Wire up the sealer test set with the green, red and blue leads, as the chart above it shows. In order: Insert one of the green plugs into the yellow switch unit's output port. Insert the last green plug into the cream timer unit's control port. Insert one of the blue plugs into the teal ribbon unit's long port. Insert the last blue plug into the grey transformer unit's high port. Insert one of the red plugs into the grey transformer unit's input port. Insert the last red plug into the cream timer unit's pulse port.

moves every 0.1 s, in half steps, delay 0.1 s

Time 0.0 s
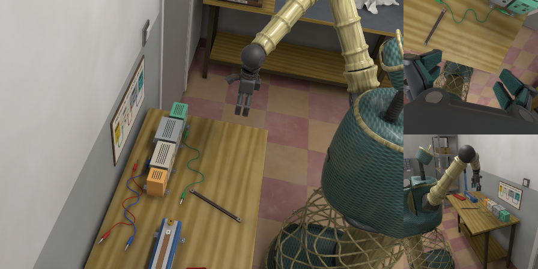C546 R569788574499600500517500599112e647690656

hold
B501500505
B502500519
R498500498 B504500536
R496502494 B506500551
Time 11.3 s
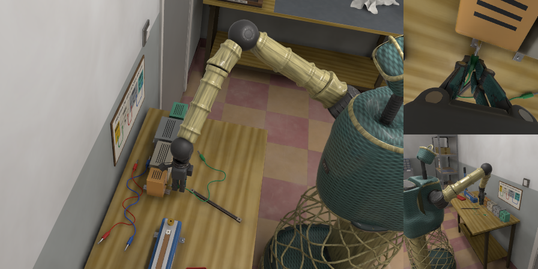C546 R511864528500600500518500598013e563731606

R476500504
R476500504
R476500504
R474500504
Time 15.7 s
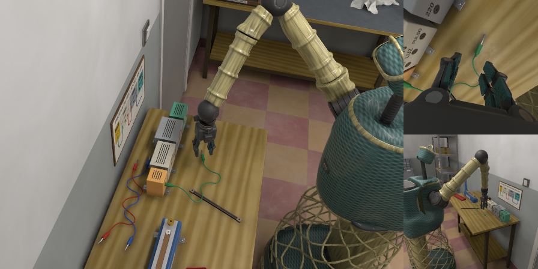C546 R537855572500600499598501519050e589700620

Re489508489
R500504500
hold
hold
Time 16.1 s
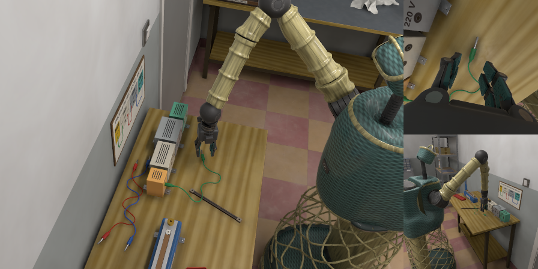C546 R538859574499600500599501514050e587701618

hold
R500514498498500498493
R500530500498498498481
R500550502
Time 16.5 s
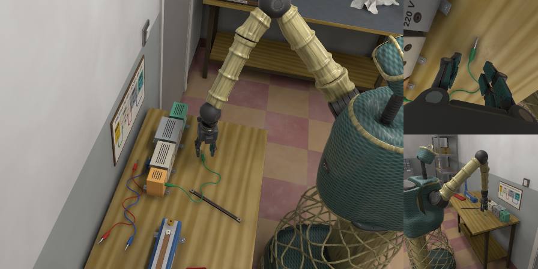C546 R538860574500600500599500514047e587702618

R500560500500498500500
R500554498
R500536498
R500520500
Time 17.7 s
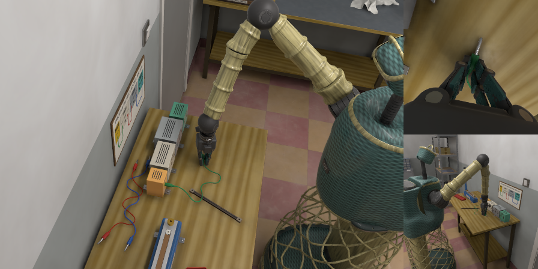C546 R538875574500600500599500516013e578710611

hold
R502496500e503502510
R502486500e509496517
R496468494500490500500e516488523
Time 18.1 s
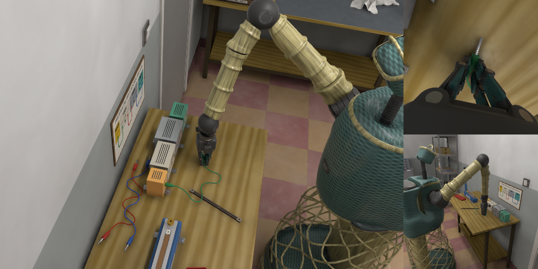C546 R538874574500600500599500516013e578710612

R493448483500474500500e523482534
R487450467500454500500e517494537
R478468448500434500500e497518532
R471486435500420498500e478536524
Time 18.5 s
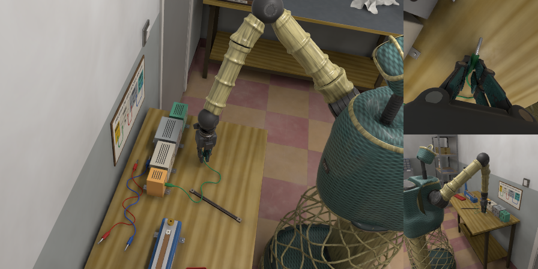C546 R537866572500600500596500529013e582707618

R469494431500418498500e470544518
R469496431498418500500e467546511
R469498431498416500500e467546505
R467500439498428500500e468544497
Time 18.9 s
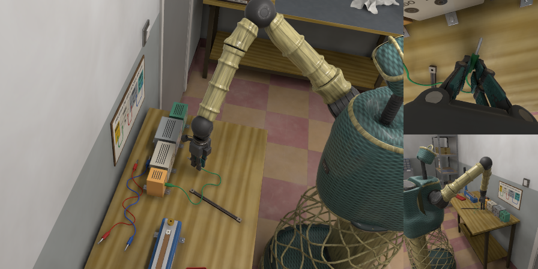C546 R531863558501600500564499577013e576716621

R462504451498446500500e471540492
R462504469498468502500e478530494
R473504488
R484502501500498502500
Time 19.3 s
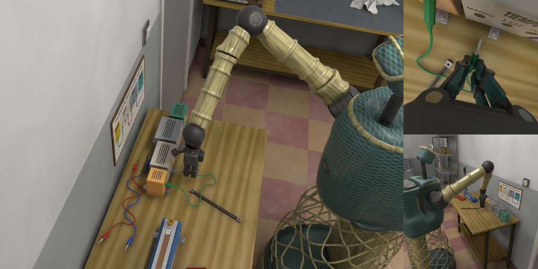C546 R522863546501600500519500598013e570724620

hold
hold
hold
hold
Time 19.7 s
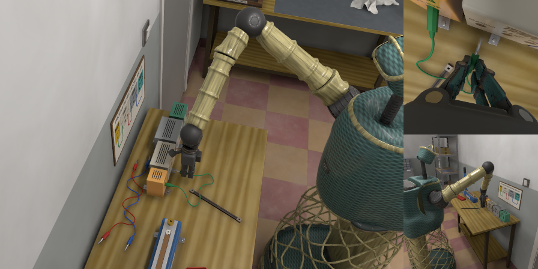C546 R520864546500600500518500598013e569725620

hold
R496500498
R489498493
R483498493
R478500494
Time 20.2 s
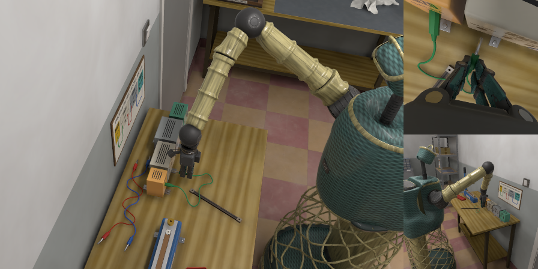C546 R518864545500600500518500598013e569726619

R478500500
R476498502
R474498504
R471502506
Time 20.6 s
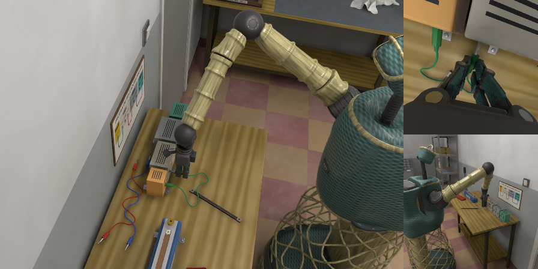C546 R514863545501600500518500598013e568727619

R471500506
R474500504
R469502506
R476502504
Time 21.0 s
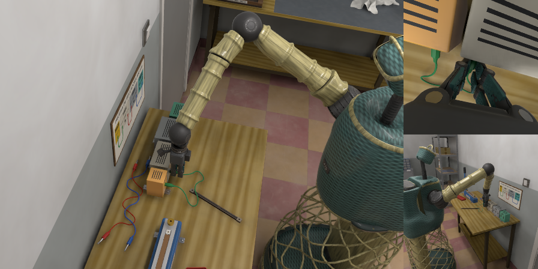C546 R508863546501600500518500598013e566730619

R480502504
hold
hold
R488500503
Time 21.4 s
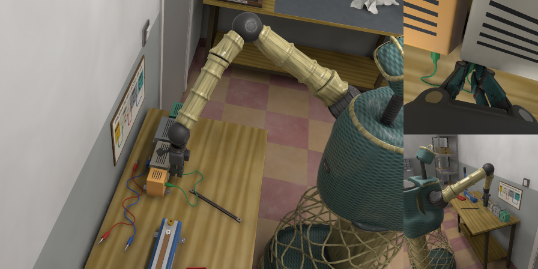C546 R508863546501600500518500598013e566730618

R496498502
R502498500
R504498500
hold
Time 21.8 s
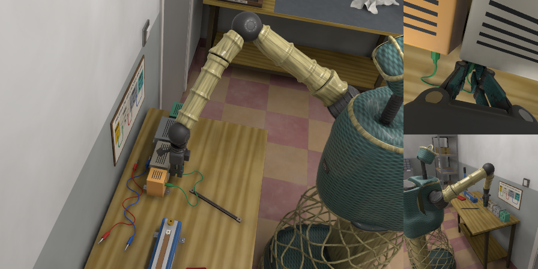C546 R508863546501600500518500598013e566729618

hold
R504498500500500500519
R502498500
hold
R500496500
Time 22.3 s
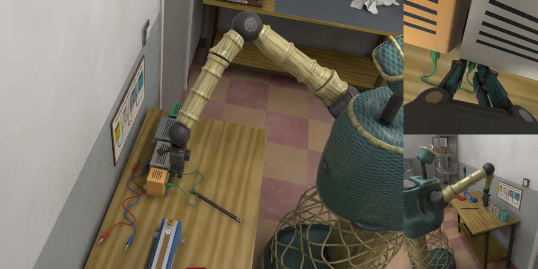C546 R509863546500600499518500598023e567729619

R504488498
R508474497e509486507
R509450491500498500500e517476509
R502430480500492500503e518474505
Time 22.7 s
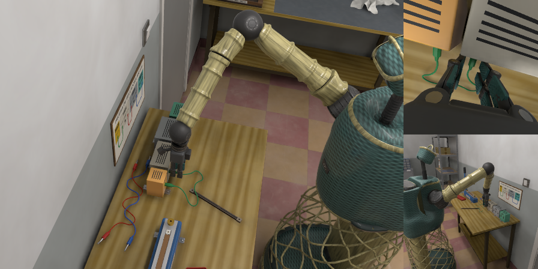C546 R509861546500600500518500598032e568727619

R478432446500470500500e499494482
R453450410500448500503e474522454
R437476389502438498500e455544430
R431492380500436500503e449558416
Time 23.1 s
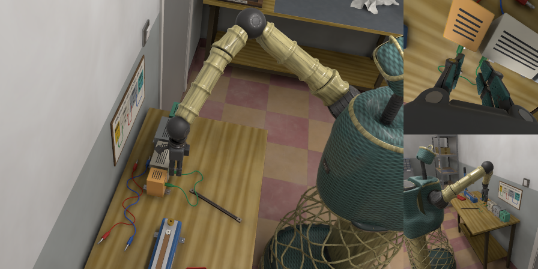C546 R507848538500600499503501600038e568726616

R433500378500436500500e451566410
R433502378498436502503e455570404
R431504378498436502500e462572399
R431508378500436502504e469576391
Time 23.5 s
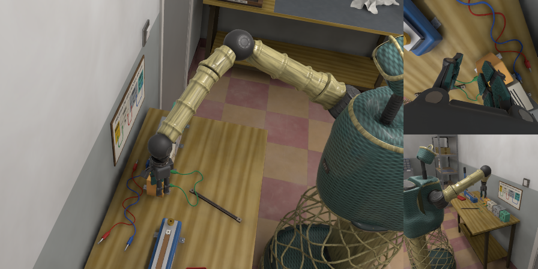C546 R491846510501600500451500587044e557739597

R431516378500434502500e473584380
R435528382498436502500e481592380
R442546395498444502500e489598381
R453556412500452502500e499598390
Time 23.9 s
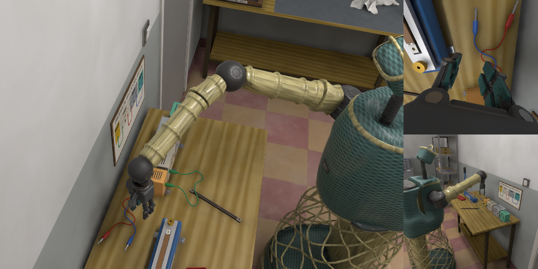C546 R478848488501600501420501560048e551758571

R472550446500470502500
R488538479
R496518498
R500506502
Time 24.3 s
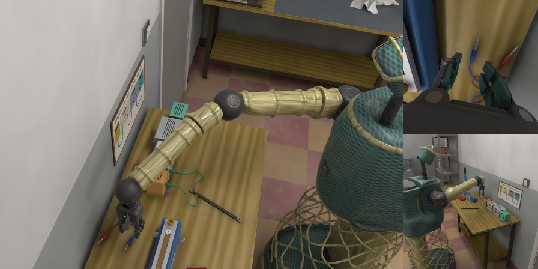C546 R469859472502600500406501535048e551773555

hold
hold
hold
hold
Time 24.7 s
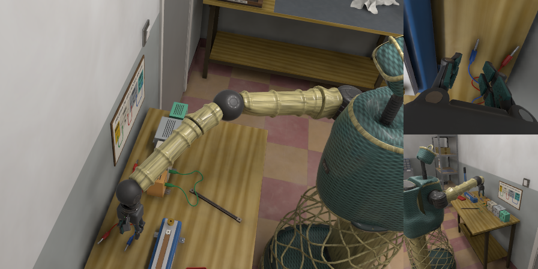C546 R469860472501600500406501535048e551773555

hold
R500512500500500502495
R500528502500500502483
R500548504
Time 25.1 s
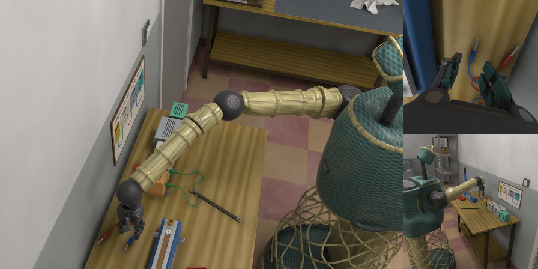C546 R469861472500600500406500535045e551774555

R500560504500498500493
R500554502
R500536502500500502500
R502520500
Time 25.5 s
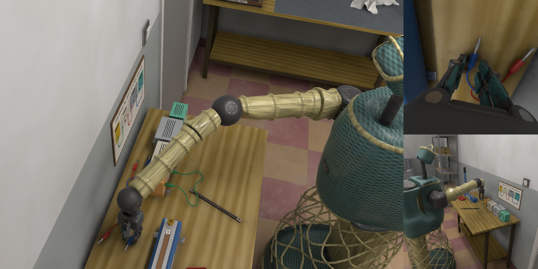C546 R469872473500600500406500534029e551779554

R502510500
hold
hold
R502504502
R504504504500500500470
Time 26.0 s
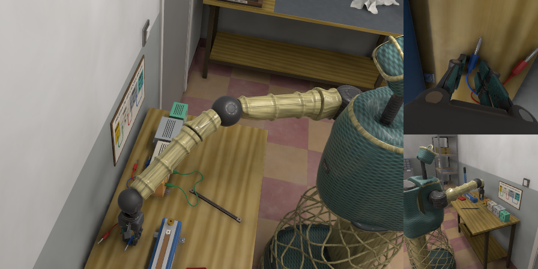C546 R469874473499600500406499534029e551780554

R506502504
hold
R500502502
hold
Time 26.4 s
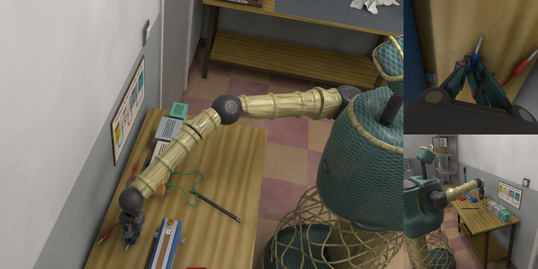C546 R470874474499600499406500534013e550780555

hold
R500500502
R500488500e498500502
R500472500
R500448500
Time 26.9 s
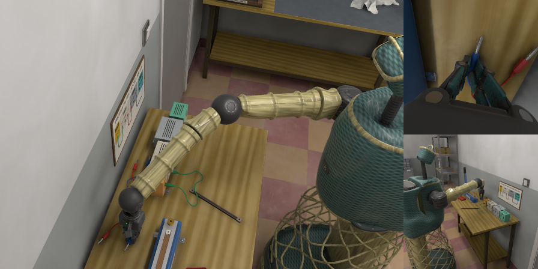C546 R470873474499600499406500534013e550780556

R500424500
R500408502
R503406508e503448518
R502400520e504444530
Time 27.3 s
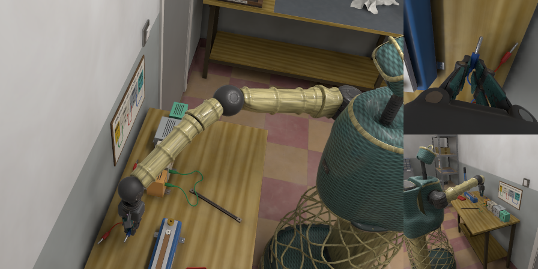C546 R470856474499600500406499534013e551770558

R503394536e504436544
R506394555500502498500
R506394571
R506394579
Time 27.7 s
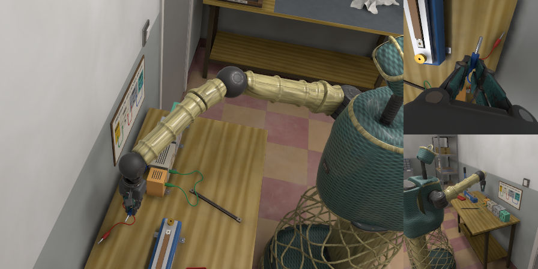C546 R471834484499600500406499535013e552756568

R506396581e516438576
R507398583e518444578
R507400587e522446576
R507402589e524448572
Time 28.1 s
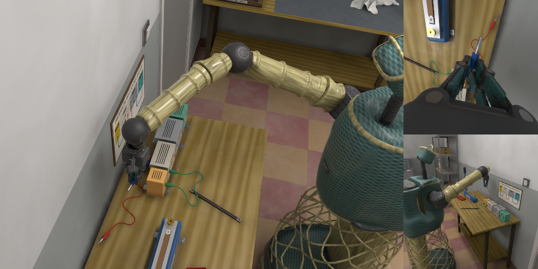C546 R472811501499600500406499535013e556741584

R507404593e526452572
R506406595e528454570
R506410595e531460569
R508412597e531462567
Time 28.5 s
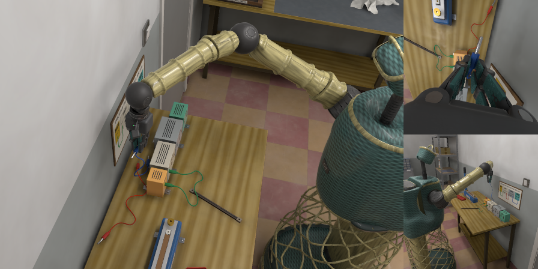C546 R473791521499600499406499535013e562730601

R508412599e533466565
R508412595e532468557
R509410589e532470549
R510406579502510498500e533468537
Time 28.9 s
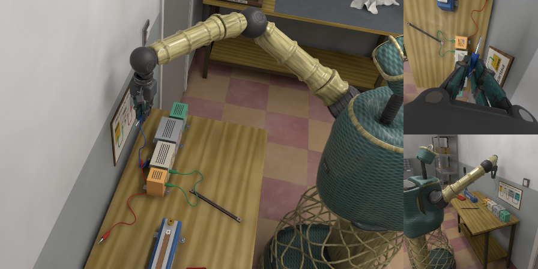C546 R475774540499600499406499535013e569723615

R513404569500522498500e532466527
R514398553500532500500e531462513
R519398538502538500500e530460498
R536404525502542500500e536456503
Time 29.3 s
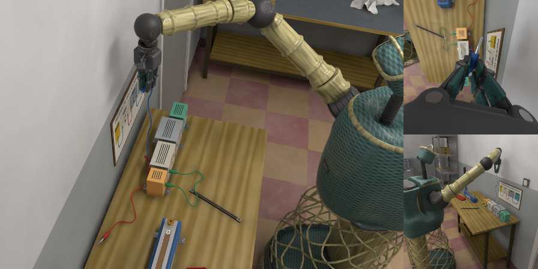C546 R478753555499600499412500548013e576715622

R557418519502542500500
R580440522500540500500
R596464526500540500500
R602484528500542498500e569470572
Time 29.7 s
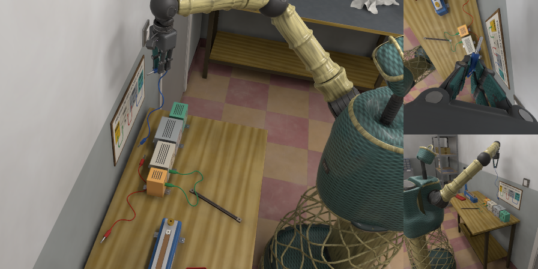C546 R492735561498600500434499575013e587705626

R604498524498542498500e568478576
R603514520498540498500e569482572
R603526518500540498500e567486564
R599542512500540498500e562492557
